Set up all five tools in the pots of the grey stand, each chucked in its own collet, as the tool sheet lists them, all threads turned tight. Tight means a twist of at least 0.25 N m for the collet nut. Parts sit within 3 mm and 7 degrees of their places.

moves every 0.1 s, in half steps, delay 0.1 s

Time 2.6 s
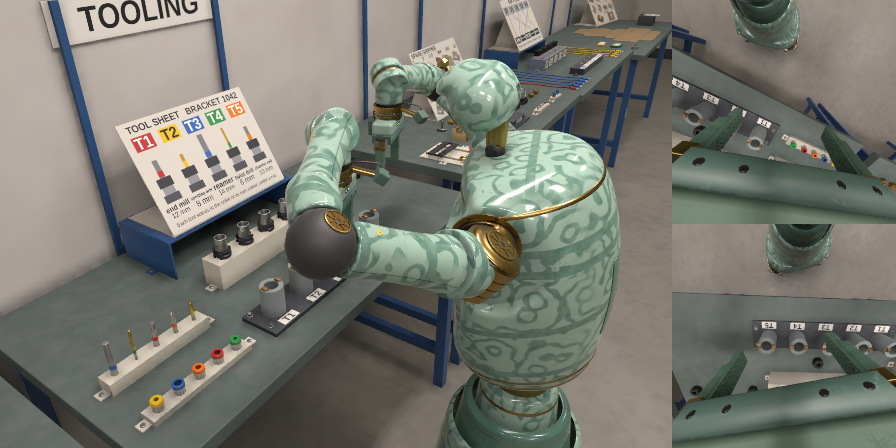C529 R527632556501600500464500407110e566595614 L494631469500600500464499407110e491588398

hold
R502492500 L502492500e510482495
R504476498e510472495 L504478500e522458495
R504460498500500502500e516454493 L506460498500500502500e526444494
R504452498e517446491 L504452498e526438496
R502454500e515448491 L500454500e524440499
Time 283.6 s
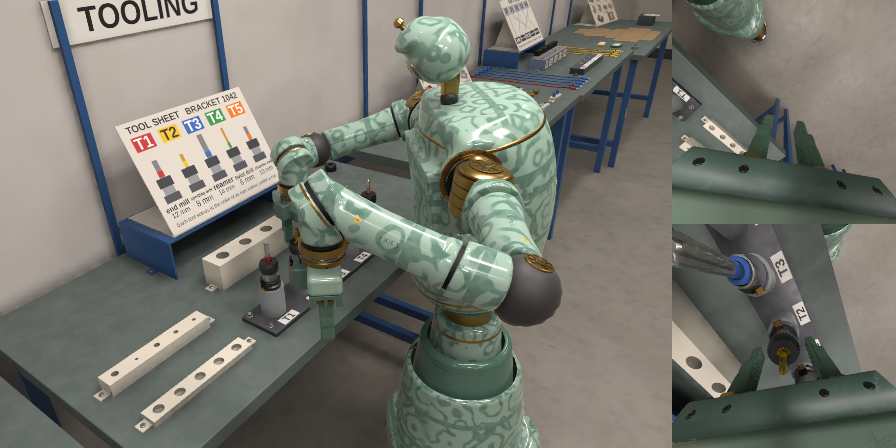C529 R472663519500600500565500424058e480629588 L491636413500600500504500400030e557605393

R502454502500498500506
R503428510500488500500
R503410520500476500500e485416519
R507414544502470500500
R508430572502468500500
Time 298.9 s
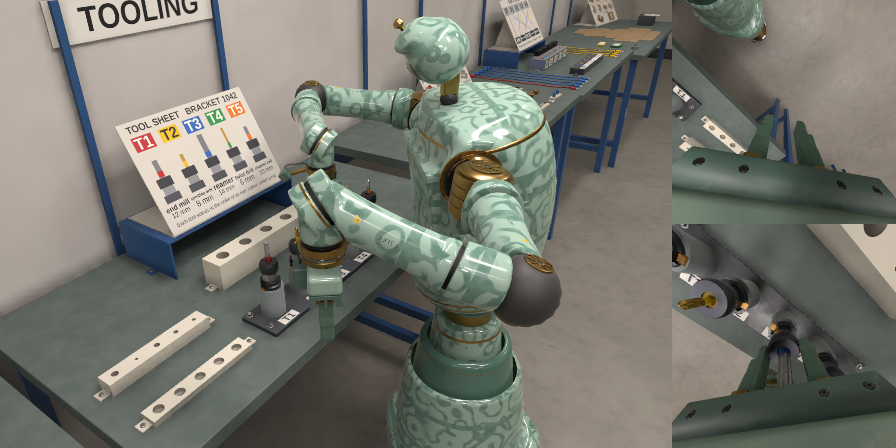C529 R486661540501600500484500599041e480601611 L491636413500600500504500400030e556605393

R500500500500602500500
R500500500500602500500
R500500500500602500500
R500500500500600500500
R500500500500602500500
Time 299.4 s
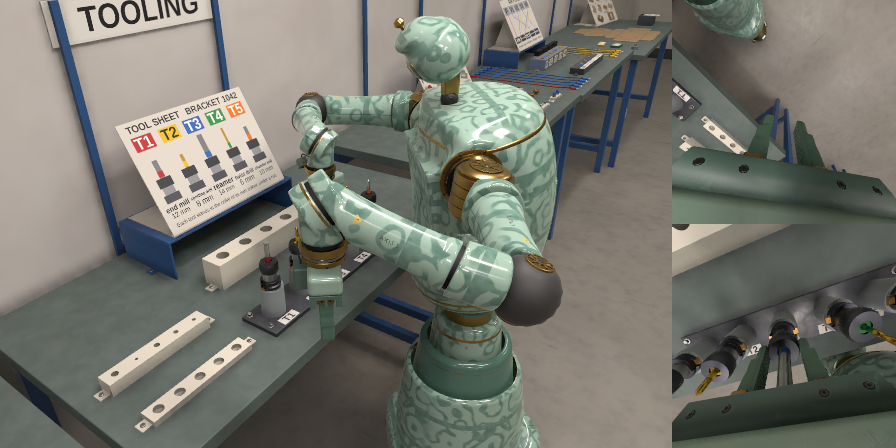C529 R486662540501600500574499568041e480609611 L491636413500600500504500400030e557605393

R500500500498602500500
R500500500498600502500
R500500500500602500500
R500500500500602500500
R500500500500600502500e509570483
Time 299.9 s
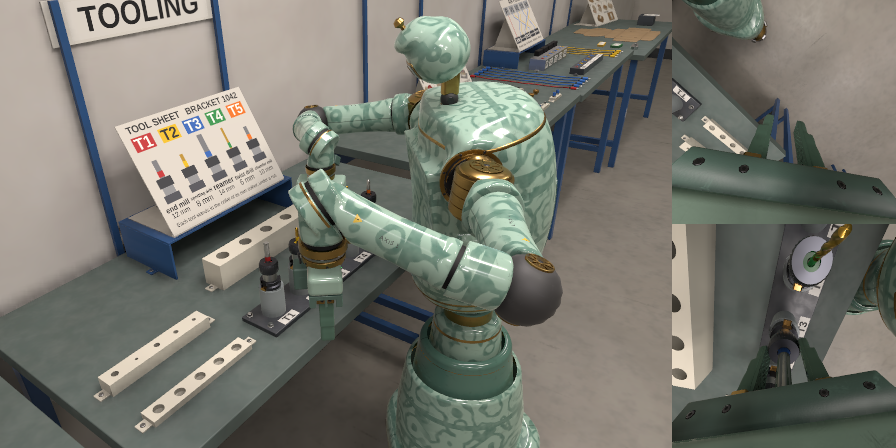C529 R486662540501600500597500476041e480617611 L491636413500600500504500400030e557605393

R500500500498592500500
R500500498498560498500
R502500498
hold
hold
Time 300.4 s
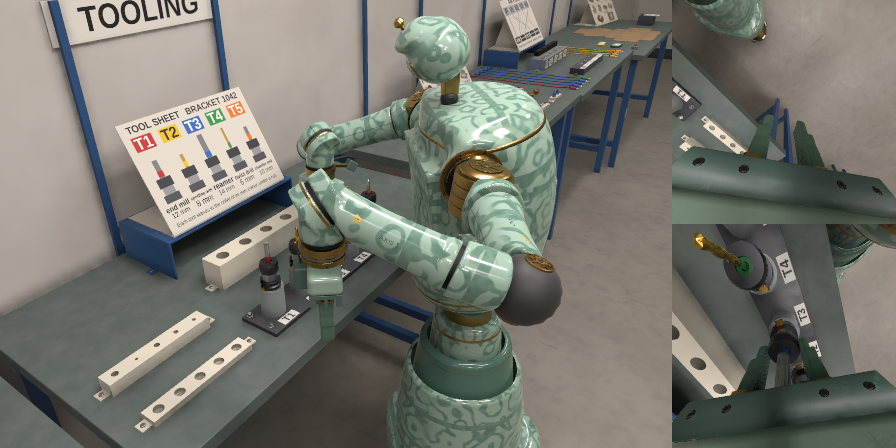C529 R486662540500600500570500428041e483633606 L491636413500600500504500400030e557605393

R500500500500500500511
hold
hold
R502500500
R502500500500474500500
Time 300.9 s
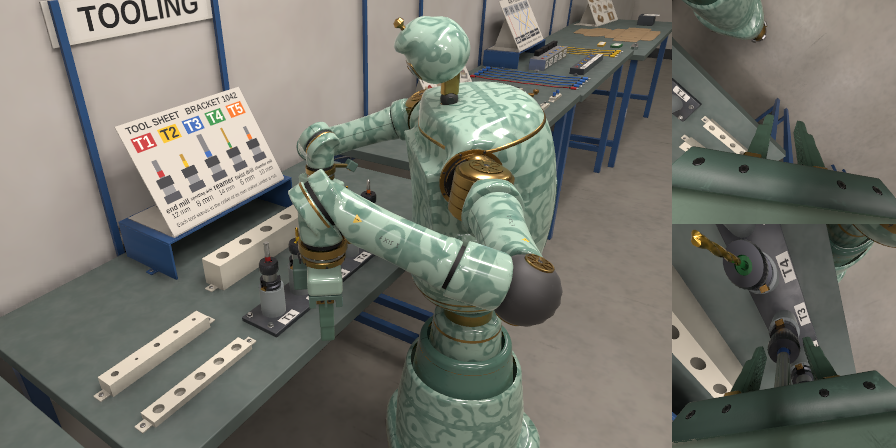C529 R486662540500600500570500428052e483633606 L491636413500600500504500400030e557605393

R502500500500432500500e491464515
R500500502500406500500
R500498502500400498500
R502498500500400500500
R500498500500398500500
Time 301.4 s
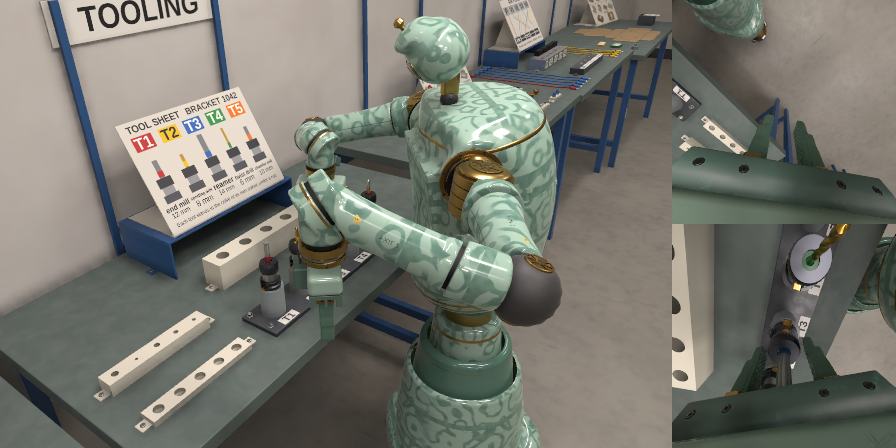C529 R486662540501600500600499494052e481625609 L491636413500600500504500400030e556605393

R500498500500400500500
R500500502500400500500
R502500502500398500500
R502498500500398500500
R500498500500400500500
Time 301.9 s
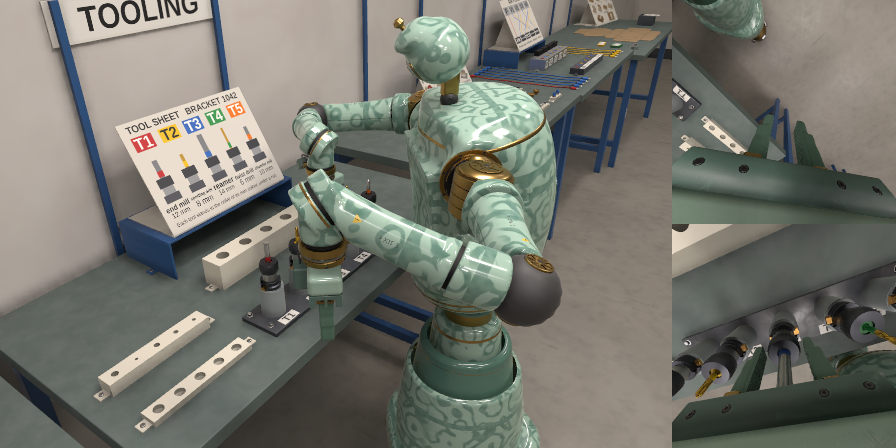C529 R486662540500600500560500580052e480616611 L491636413500600500504500400030e556605393

R500500500500398500500
R502500502500398500500
R502498502500400500500
R500498500500400500500
R500498500500398500500
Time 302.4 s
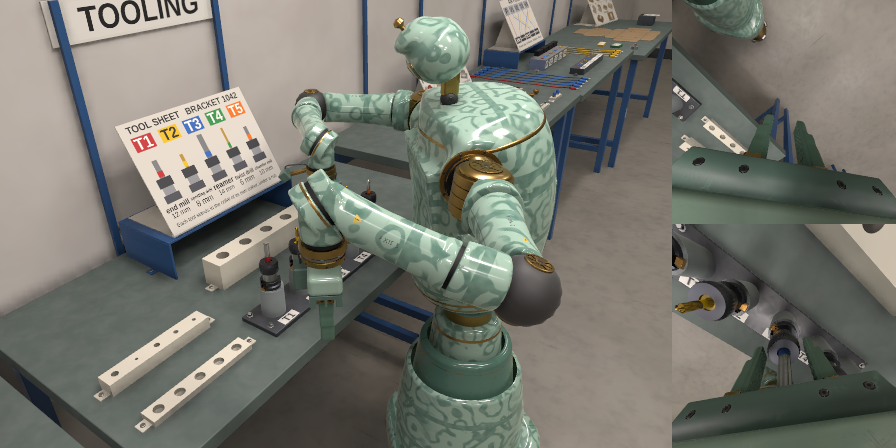C529 R486662540500600500467500594052e480607611 L491636413500600500504500400030e556605393

R500498500500398500500e500482502
R500498500500398500500
R500500500500400500500
R502500500500398500500
R502498502500398498500
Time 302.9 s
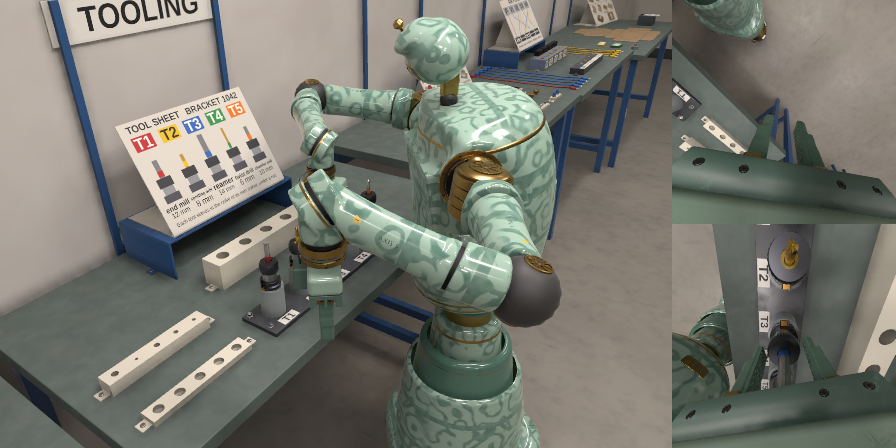C529 R486662539500600500403500524052e480600611 L491636413500600500504500400030e556605393

R500498502500400498500
R500500500500398500500
R500500500500398500500
R502498500500398500500
R502498500500398500500
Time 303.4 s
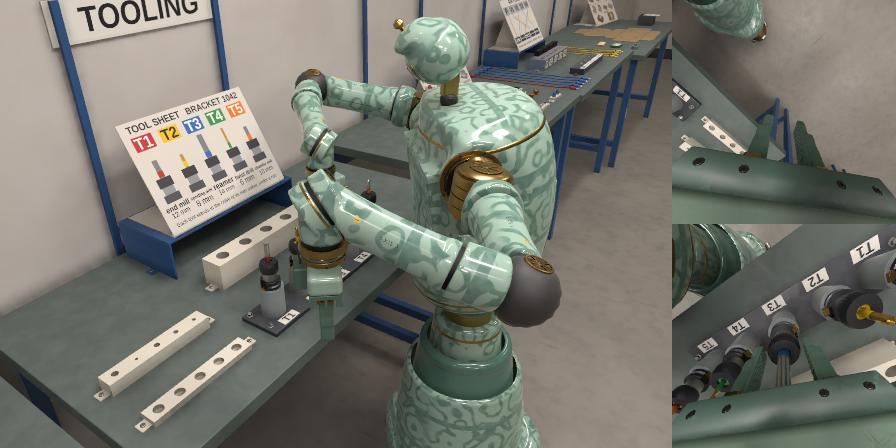C529 R486662539500600500433500426052e481592610 L491636413500600500504500400030e556605393

R500500502500398500500
R500500500500398498500
R500498500500398500500
R502498500500400500500
R502498502500398500500
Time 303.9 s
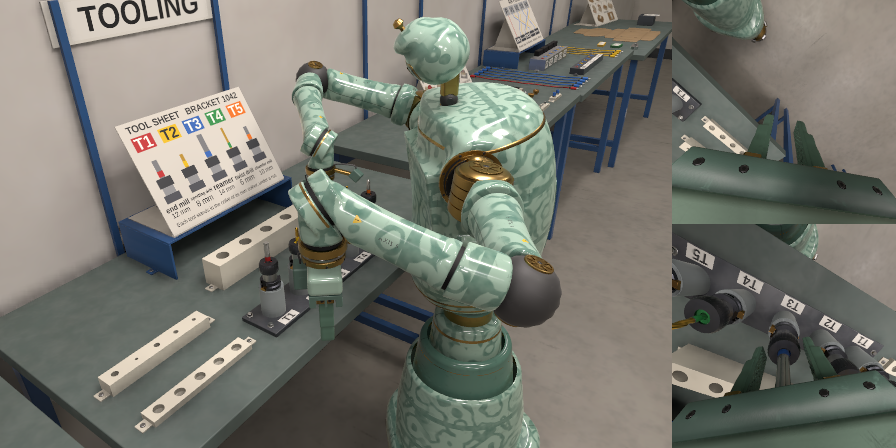C529 R486662539500600500515500401052e482588609 L491636413500600500504500400030e556605393

R500498502500398500500
R500500500500414500500
R500500500500440500500
R500500500500458500500
R502498500502464500500
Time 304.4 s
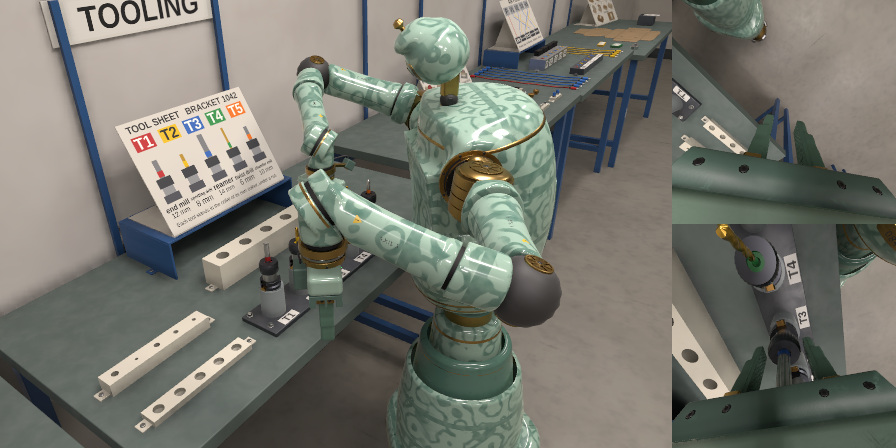C529 R486662540500600500580500441052e483584609 L491636413500600500504500400030e556605393

R502498500502462500500e503484490
R500500500500466500500e522430471
R498500502498482500500e528422468
hold
R500498502500500500500
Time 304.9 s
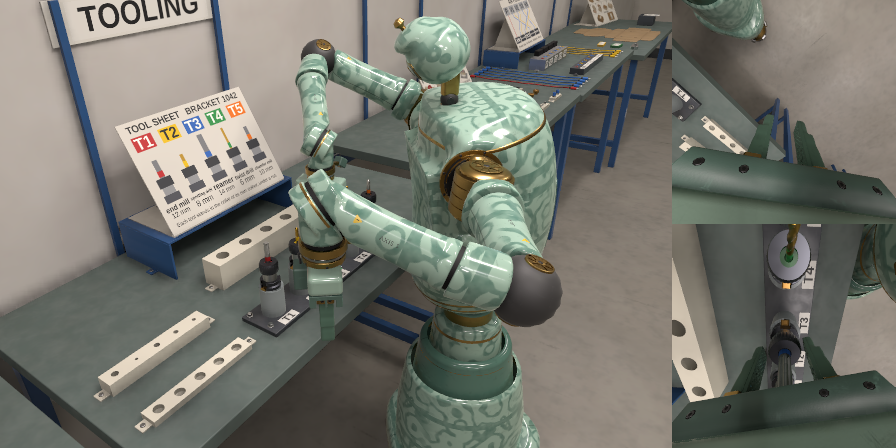C529 R486662540500600500593500464052e487573604 L491636413500600500504500400030e556605393

R500498502500500500460
R502498500500500500460
R500500500500500502460
hold
R500500500500508500500
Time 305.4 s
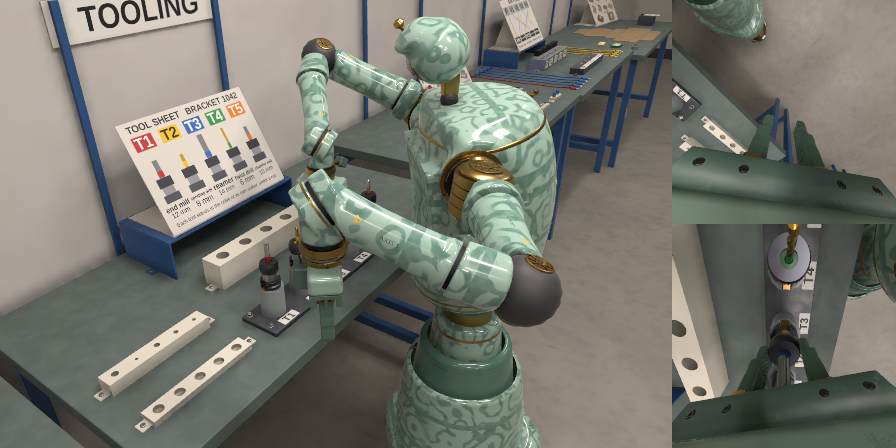C529 R486662540500600500593500464041e487572604 L491636413500600500504500400030e556605393

R500500500500544498500
R502500500500582500500
R502500500500598500500
R500500500500600500500
R500500500498602500500
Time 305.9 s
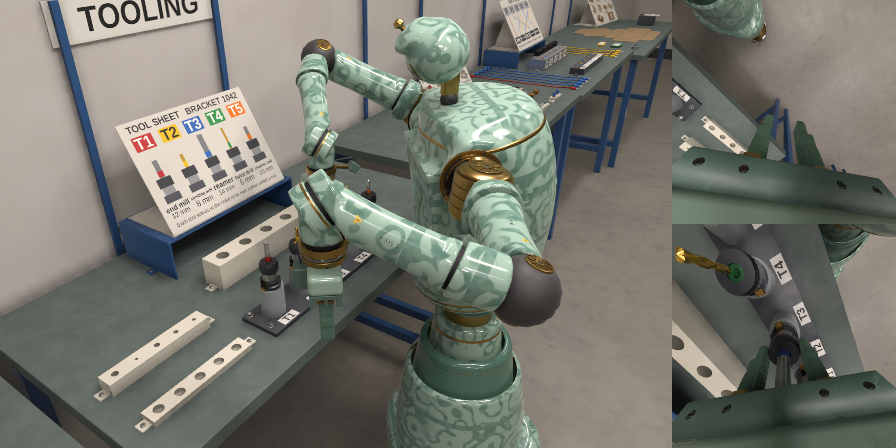C529 R486662540500600501547501412041e486573603 L491636413500600500504500400030e556605393

R498500500498604500500
R498500500500604500500
R500500502500602500500
R500500502500600502500e500500502
R500500502500602502500
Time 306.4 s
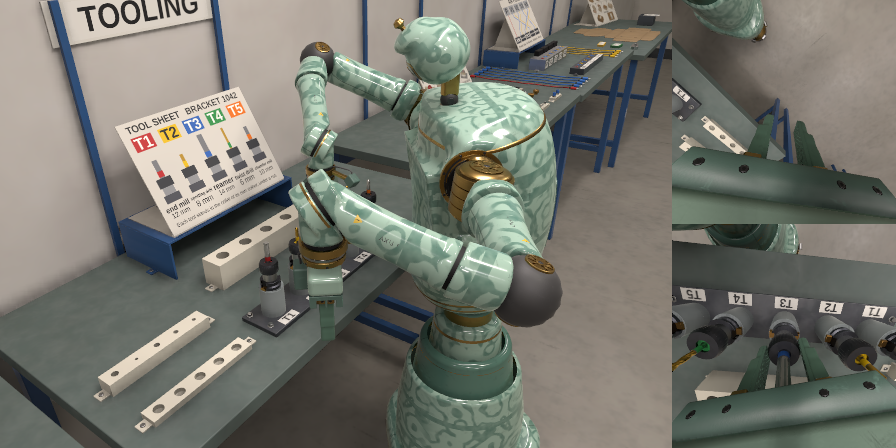C529 R486662539501600500460500408041e486575604 L491636413500600500504500400030e556605393

R498500502500602500500
R500500502500602500500
R500500502500602502500
R500500502500602502500e500500502
R500500504500602500500
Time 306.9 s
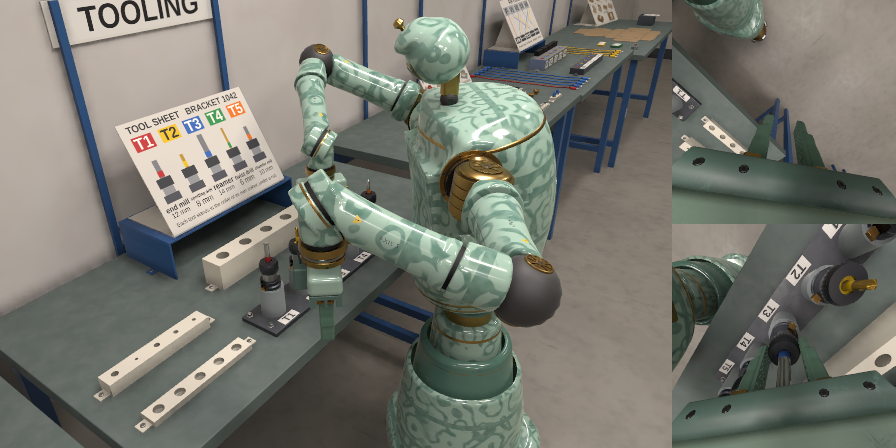C529 R486662539501600500400501492041e485576605 L491636413500600500504500400030e556605393

R500500504500602502500
R500500502500602502500
R500500502500602500500
R502500502500602500500
R502500502502602500500
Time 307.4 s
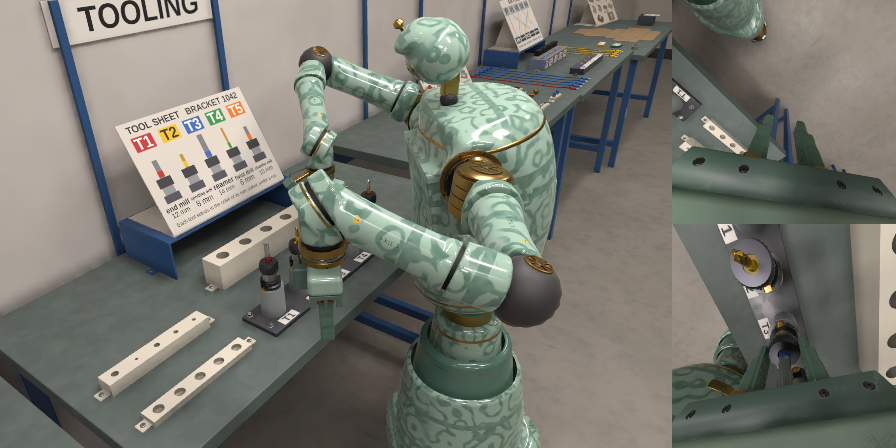C529 R486662539501600499431501573041e485578606 L491636413500600500504500400030e556605393

R502500502502602500500e498504498
R502500502500602500500
R502500502500602500500
R502500500502602500500
R502500500502602500500
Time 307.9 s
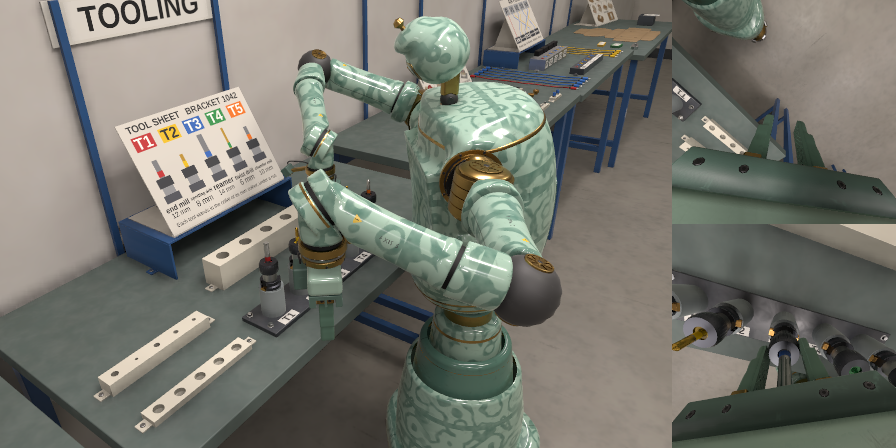C529 R486662540500600500532500595041e484581607 L491636413500600500504500400030e556605393

R502500500500602500500e498506502
R502500500500604500500
R502500500500602500500
R502500500500602500500
R502500498500596500500
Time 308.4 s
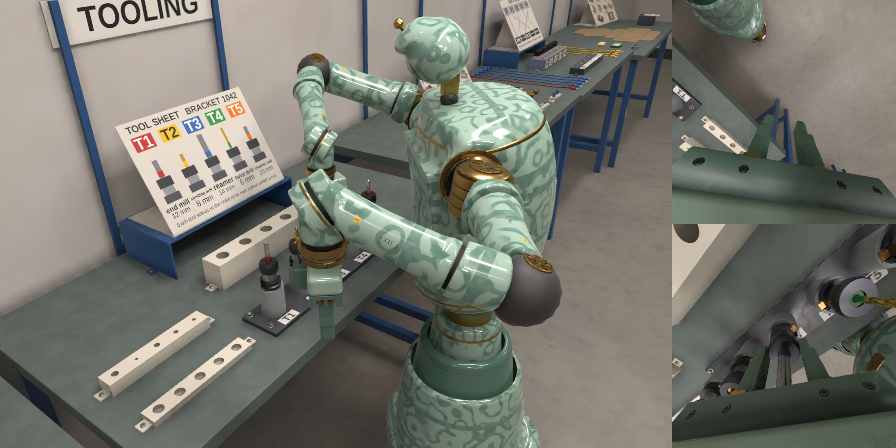C529 R486662540500600500594500535041e483583608 L491636413500600500504500400030e556605393

R500500498500574500500
R502500498500548500500e494524504
R502500496498534500500e483594519
R500498496498534500500e481644521
R500500500498536500500e492640508
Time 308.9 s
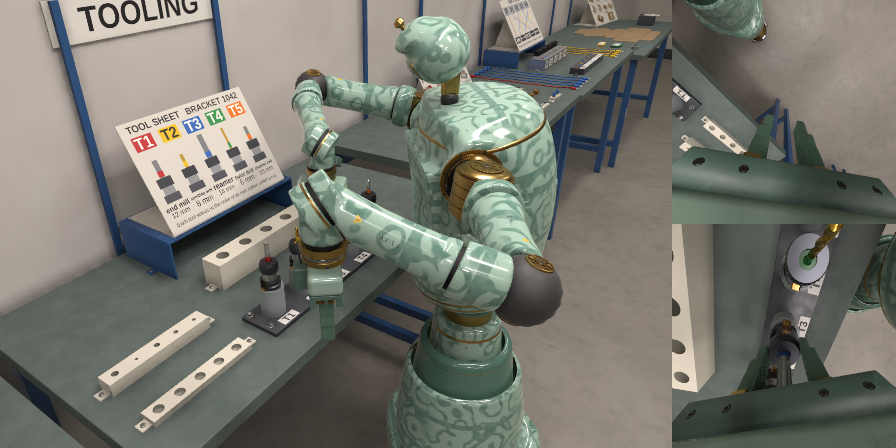C529 R486662539500600500598500479041e481594610 L491637413500600500504500400030e557605393

R500498498498544500500
R500498498500564500500
R498500498500576500500
R500502498498552498500
hold
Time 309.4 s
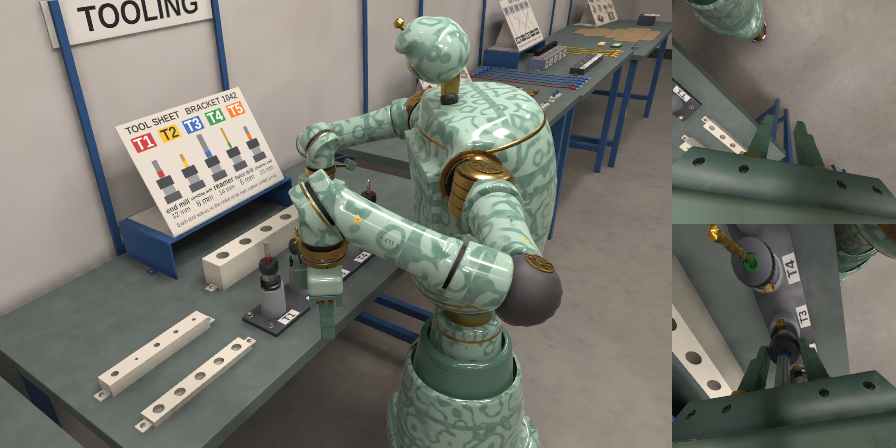C529 R486662540501600500571500429040e483633607 L491636413500600500504500400030e557605393

R500502498500502500500
hold
hold
R500502500498500500512
hold
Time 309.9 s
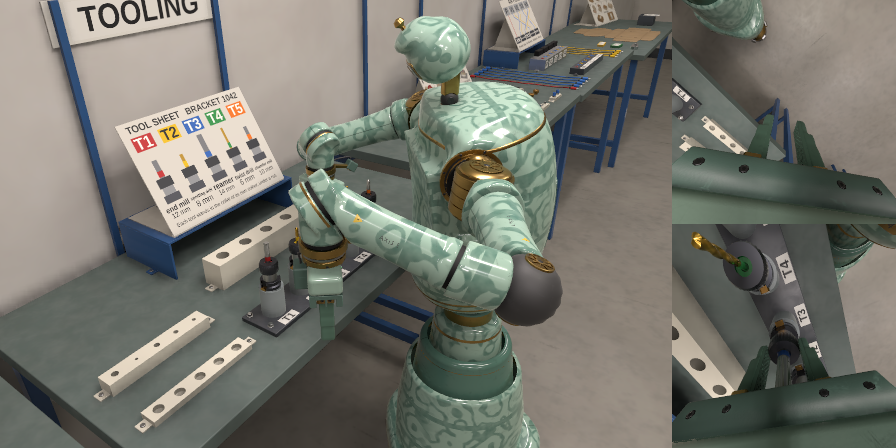C529 R486662540501600501570500428040e483633606 L491636413500600500504500400030e556605393

hold
R502498500500498500500
R502498500500492500500
R500500500500456500500e492474508
R500500500500416500500
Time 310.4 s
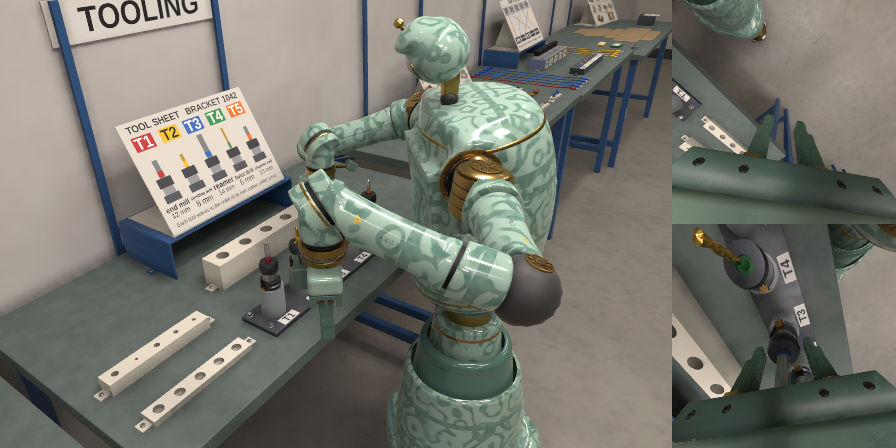C529 R486662540501600500575500434052e483633606 L491636413500600500504500400030e557605393

R500498500500400500500
R502498500500400500500
R502498502500400500500
R500498502500398500500
R500500500500398500500
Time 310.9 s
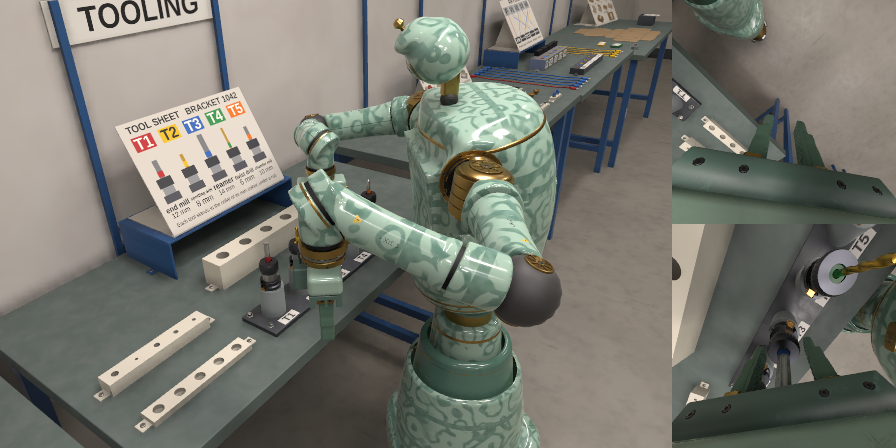C529 R486662540501600500597499523052e481623609 L491636413500600500504500400030e556605393

R500500500500400500500
R500498500500398500500
R502498502500400500500
R502498502500400500500
R500500500500398500500
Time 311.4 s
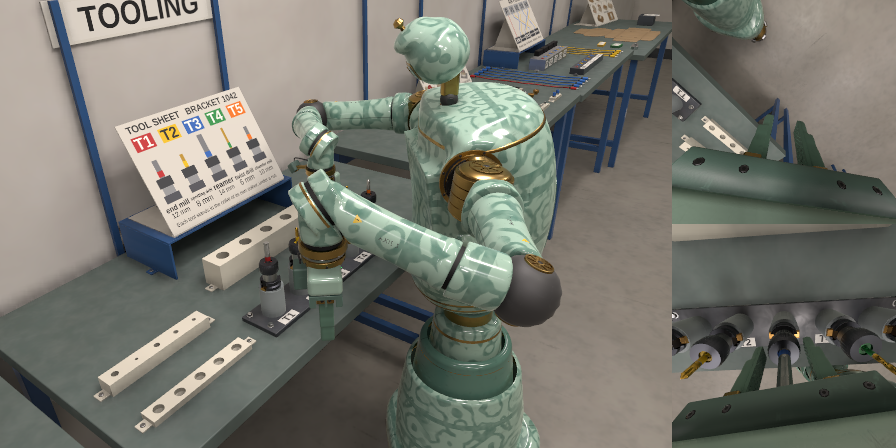C529 R486662540501600500536499593052e480614611 L491636413500600500504500400030e556605393

R500500500500400500500
R502498500500400500500
R502498500500398500500
R500498500498398500500
R500498502498398500500
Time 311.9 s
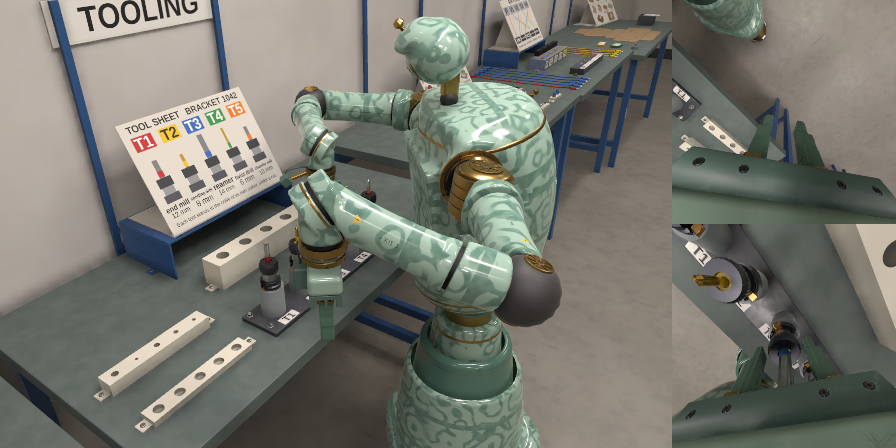C529 R486662539500600501442500581052e480605611 L491636413500600500504500400030e556605393

R500500502500398500500
R500500500500400500500
R500498500500400500500
R502498502500398500500
R502498500500398500500
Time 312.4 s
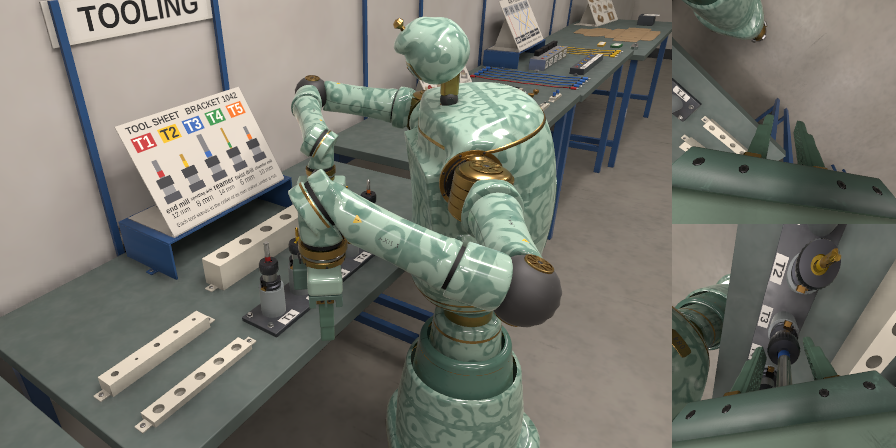C529 R486662540500600500400500497052e480598611 L491636413500600500504500400030e556605393

R500500500500400500500
R500500500500398500500
R500498500500398500500
R502498502502400500500
R502498500502400500500
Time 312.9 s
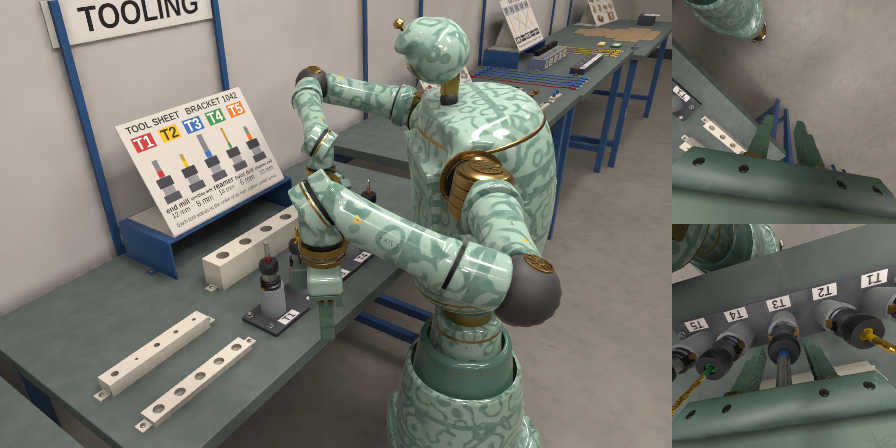C529 R486662540500600500456500410052e481590610 L491636413500600500504500400030e556605393

R500500500500398500500
R500500502500398498500
R502500502500400498500
R500498500500400500500
R500498500500398500500
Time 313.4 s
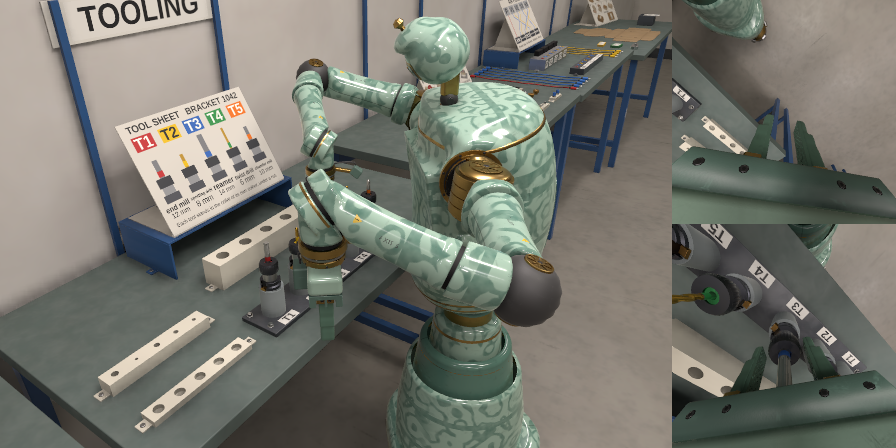C529 R486662540501600500550500413052e482586609 L491636413500600500504500400030e556605393

R502498500500398500500
R502500500500406500500
R500500500500442500500
hold
hold
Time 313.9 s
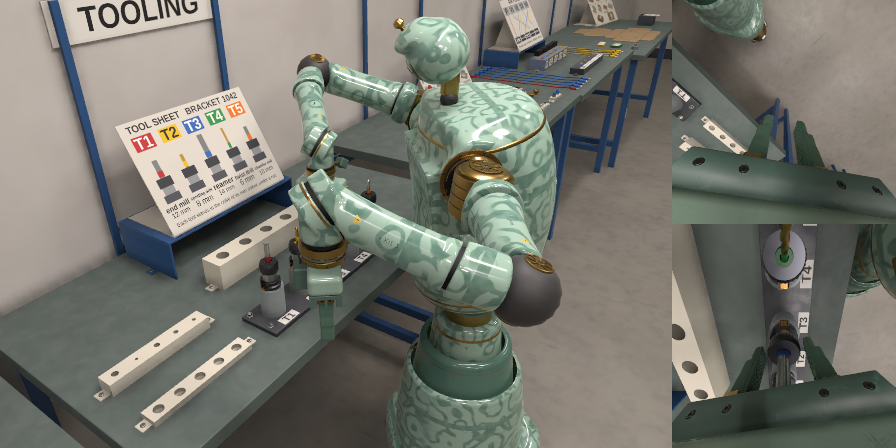C529 R486662539501600500592499462052e483583608 L491636413500600500504500400030e556605393

R502498502500500500460
R502500502500500500460
R500500500500500500460
hold
R500500500500508500500
R500500500500544500500
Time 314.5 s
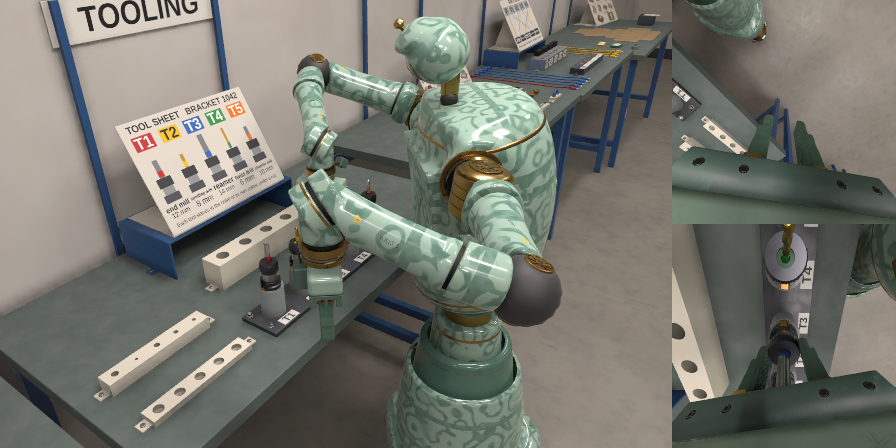C529 R486662540501600500592499462040e483583608 L491636413500600500504500400030e556605393

R500500500500584500500
R500500500500600500500
R500500500500604500500
R500500500500604500500
R500500500500604500500
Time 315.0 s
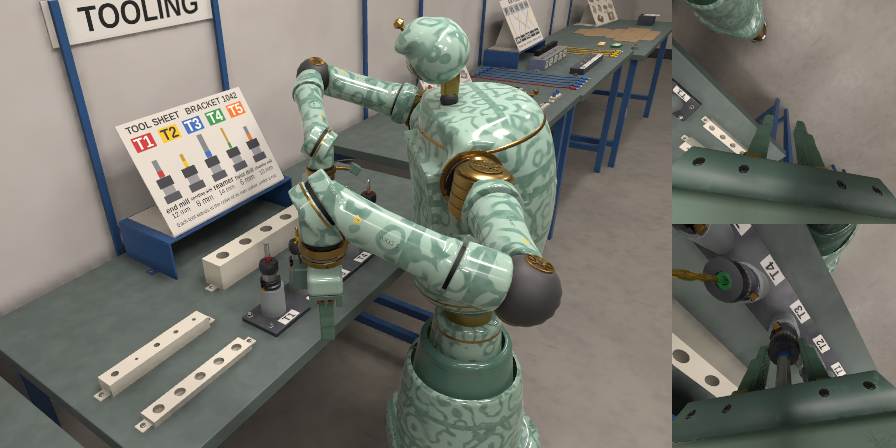C529 R486662540501600500543500410040e482586609 L491636413500600500504500400030e556605393

R500500500500604500500
R500500502500604500500
R500500502500604500500
R500500502500604500500
R500500502500604500500
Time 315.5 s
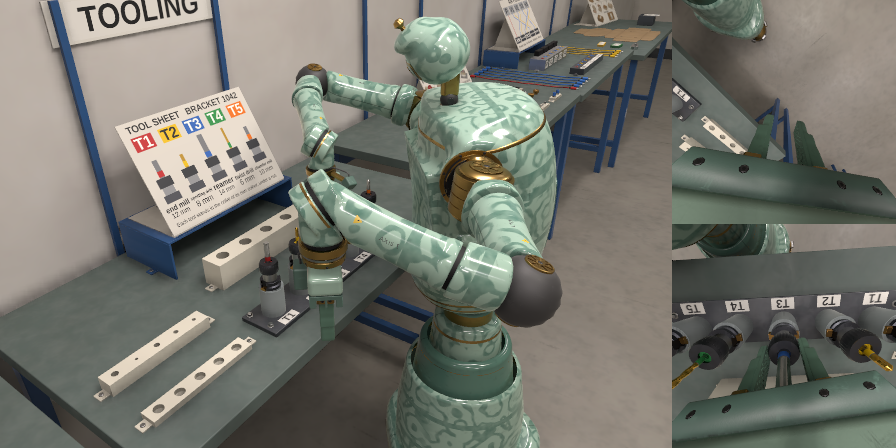C529 R486662539500600500439500421040e481591610 L491636413500600500504500400030e556605393

R500500502500604500500
R500500502500604500500
R500500502500604500500
R500500502500604500500
R500500502500606500500
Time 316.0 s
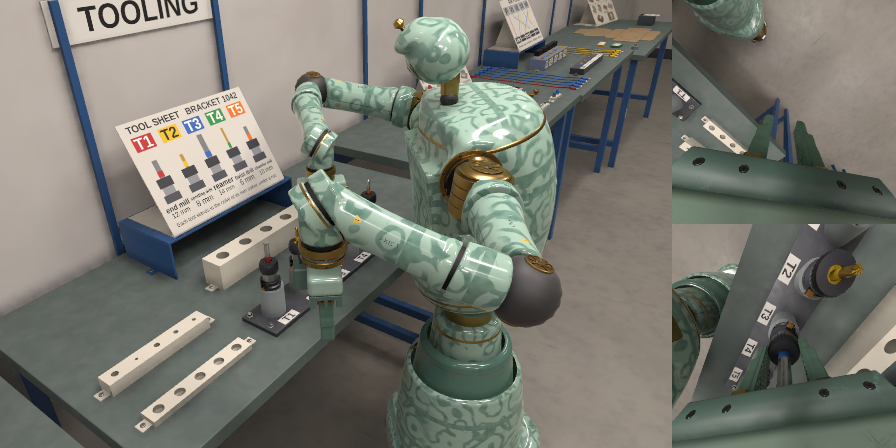C529 R486662539500600500400500499040e480596611 L491636413500600500504500400030e556605393

R502500502500604500500
R502500502500602500500
R502500502500602500500
R500500500500602500500e498532502
R502500500500604500500
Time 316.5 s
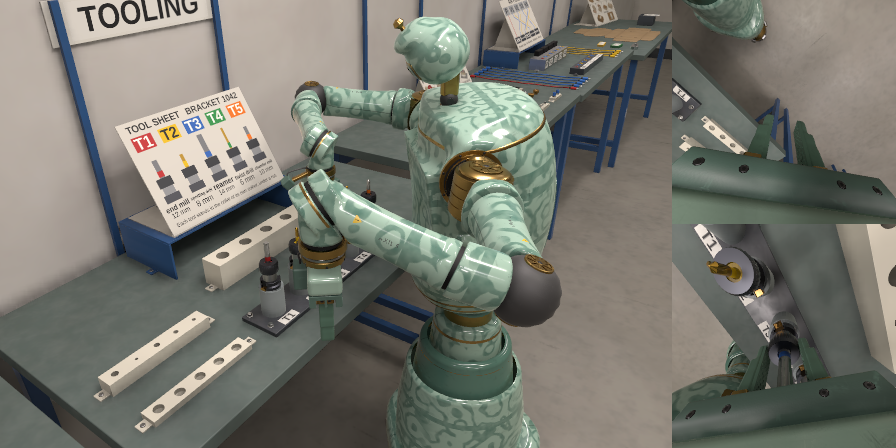C529 R486663540500600500455500589040e480604611 L491636413500600500504500400030e556605393

R502498500500604500500
R502498500500604500500
R502498500500604500500
R502498500500604500500
R502498498498604500500
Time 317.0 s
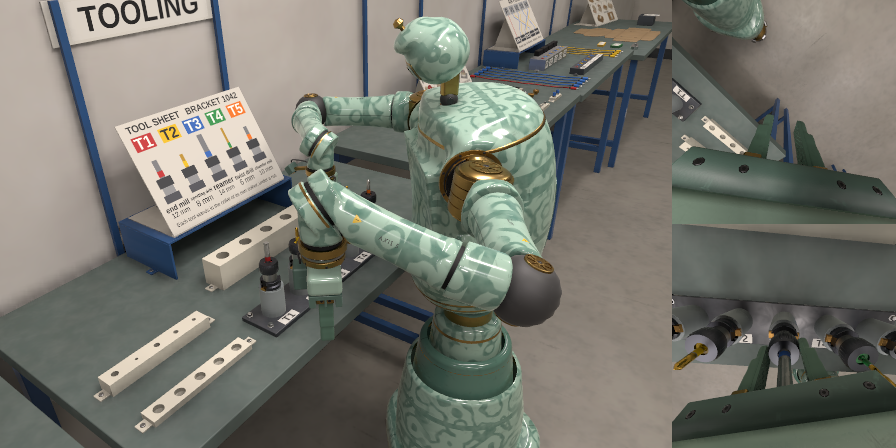C529 R486663540501600500542499591040e480611611 L491636413500600500504500400030e556605393

R500498498498604500500
R500498498500600500500
R500498498500592500500e504534494
R500498498498578500500
R502498498498544502500
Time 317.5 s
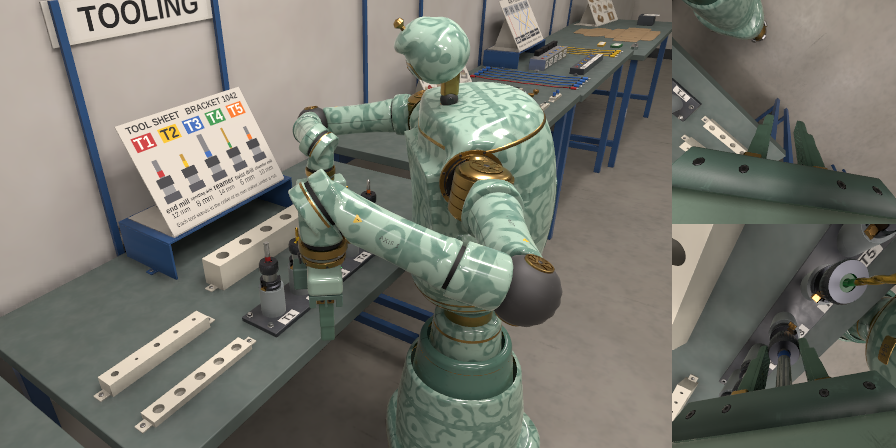C529 R486663540501600501599499517040e480619610 L491636413500600500504500400030e557605393

hold
hold
R500498500500502500500
hold
R500498498500508500500
R500498498500544500500
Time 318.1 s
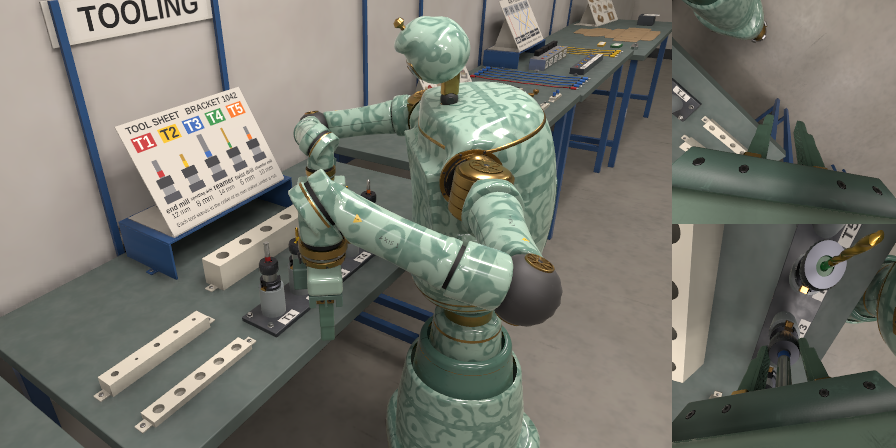C529 R486663540501600500600499497040e481621610 L491636413500600500504500400030e557605393

R500498498498582500500
R500498500498600502500e507546490
R500498500500596502511
R500500500500558498500
R500502500500522498500
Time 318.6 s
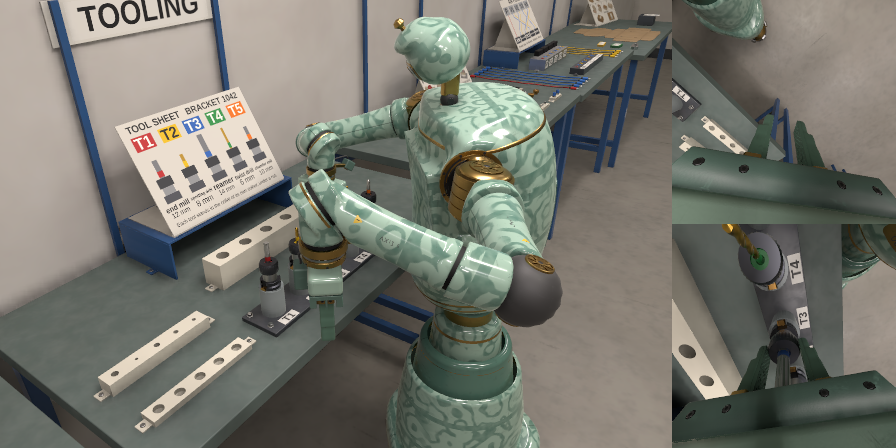C529 R486662540500600500576500435041e482631607 L491636413500600500504500400030e556605393

R502500500
R502498500500492500500
R500500500500452502500e494476508
R500500502500412500500e489454515
R502498502500396500500
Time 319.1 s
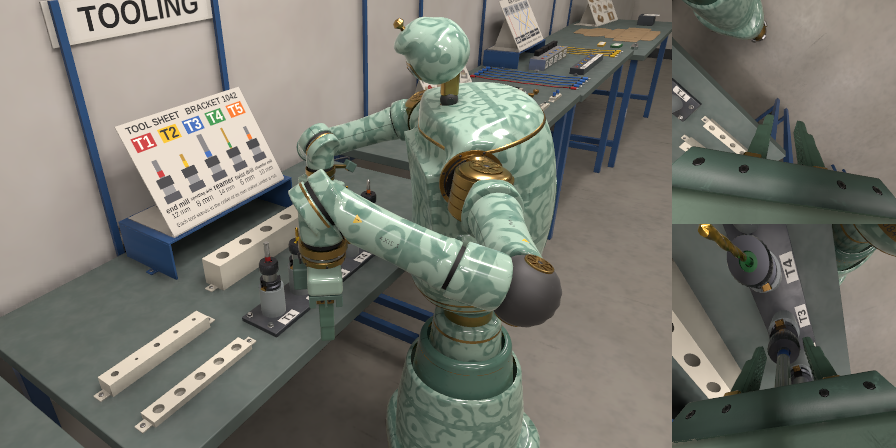C529 R486663539500600500585500448052e482629608 L491636413500600500504500400030e556605393

R502498500500394500500
R502500500502394500500
R500500500500402500500
R500498500500440500500
R502498502500480500500
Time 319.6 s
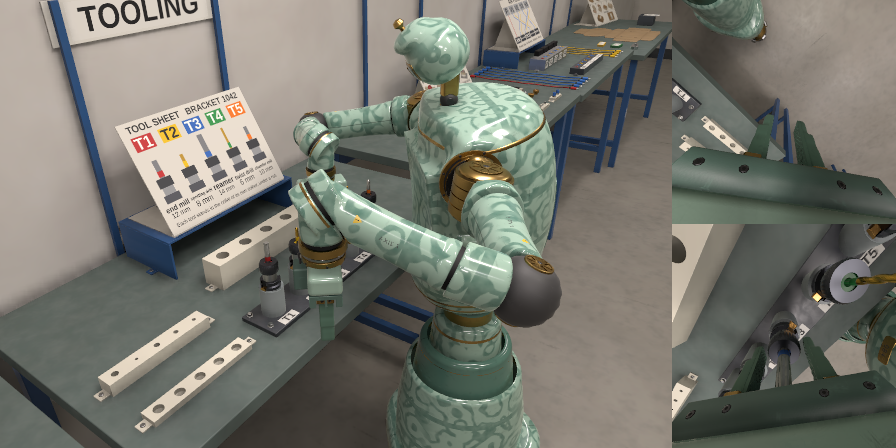C529 R486663539500600500592500539052e480620610 L491636413500600500504500400030e556605393

hold
R500500500500502500460
R500500500500502500460
R502498500500500500460
hold
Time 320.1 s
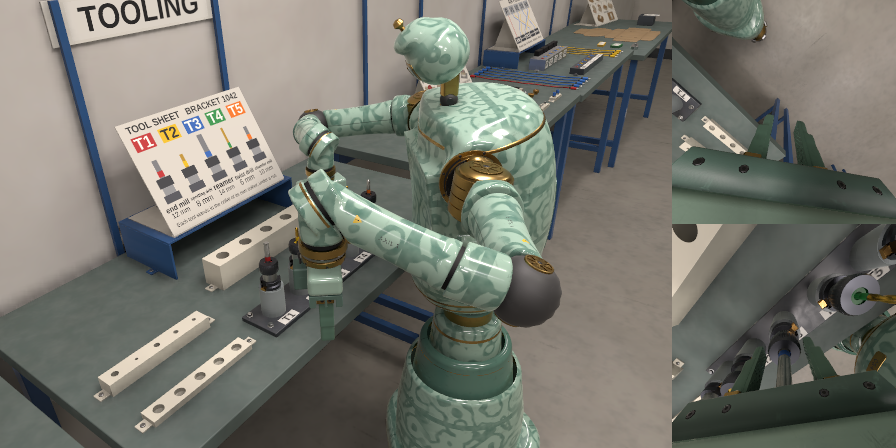C529 R486663540500600500591500542050e480620610 L491636413500600500504500400030e556605393

R500498500500500500460
hold
R500498500500508500500
R500498500500546500500
R500498500500588500500
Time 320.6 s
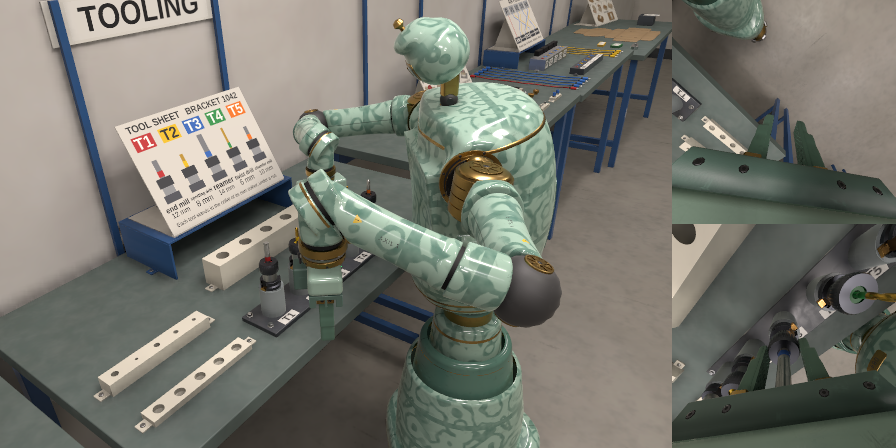C529 R486663540501600500593499536041e480620610 L491636413500600500504500400030e556605393

R500500500500606502500
R500500500500610500500
R500500500498610500500e509540489
R500500500500600500500
R500500500500562500500
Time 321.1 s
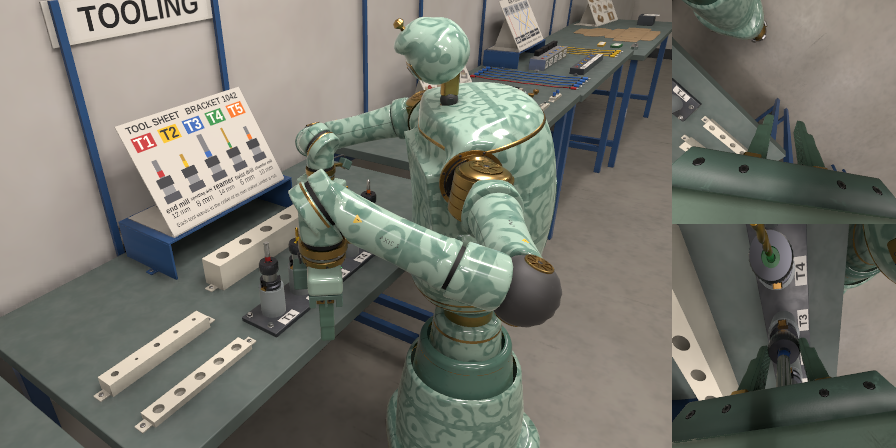C529 R486662540501600500576500435041e482632607 L491636413500600500504500400030e556605393

hold
R500500500500504500500
hold
R500500500500500500517
hold
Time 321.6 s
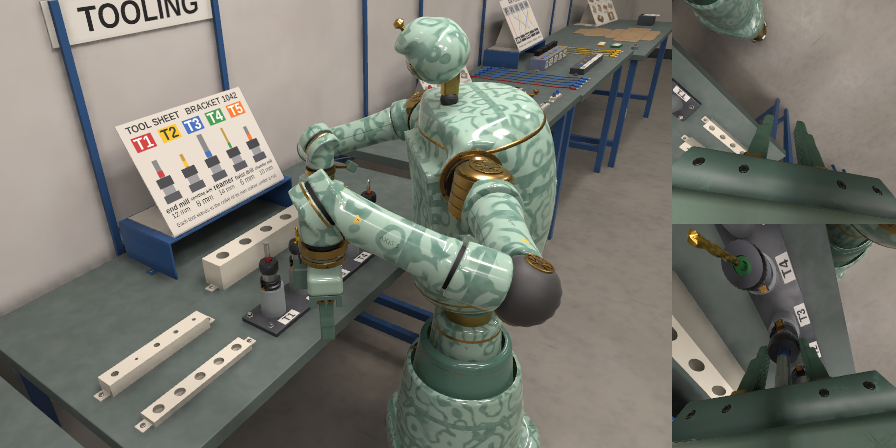C529 R486663540501600500570500428057e483634606 L491636413500600500504500400030e556605393

hold
hold
R502496500
R502478500
R500454500
R500432500
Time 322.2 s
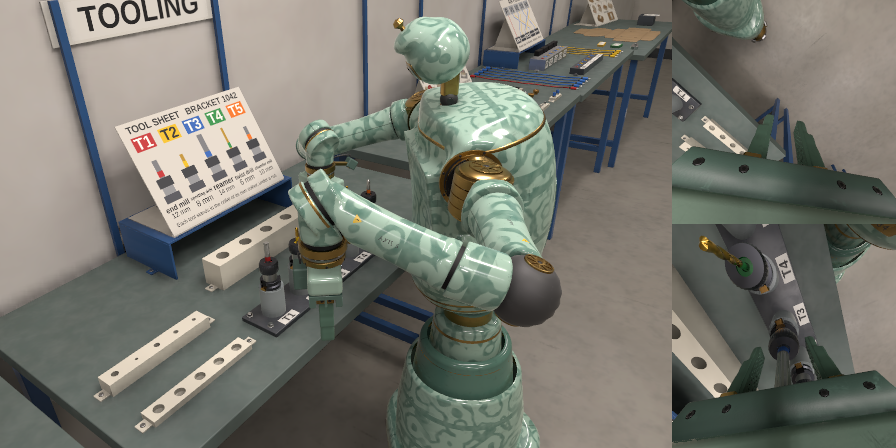C529 R486659540501600500570499428058e482632606 L491636413500600500504500400030e556605393

R502420502
R502430504
R500452508
R498466530500494500500e502462530
R497472554500488500500e509462558
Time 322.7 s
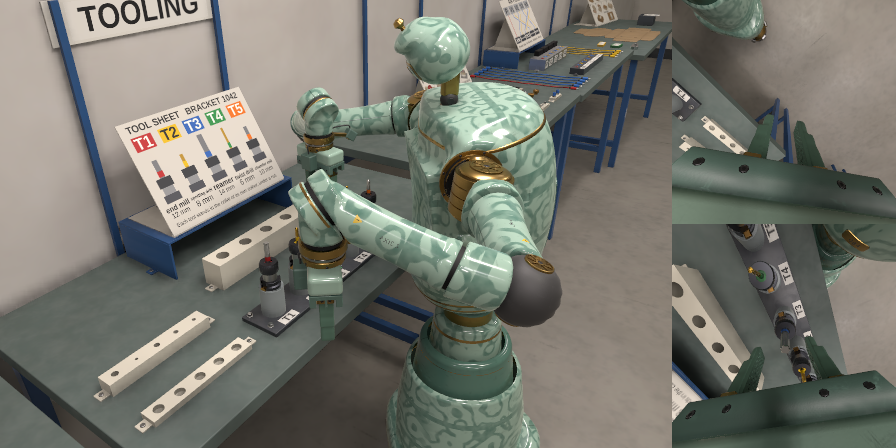C529 R486642541501600500570499429058e479619605 L491636413500600500504500400030e556605393

R498470572500484500500e519458577
R497466584502480500500
R495464586502480500500
R497466582500482500500
R498474566500484500500
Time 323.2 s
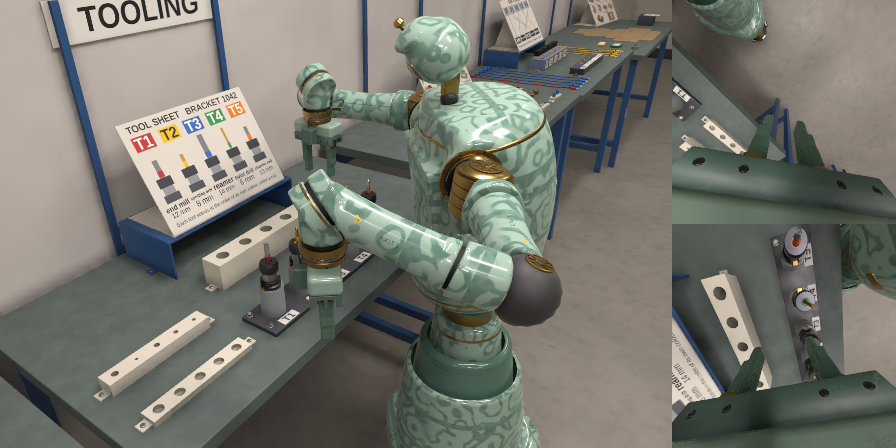C529 R485632564500600499582500443058e487607630 L491636413500600500504500400030e557605393

R499482546502488500500
R499490522
hold
R500500502
hold
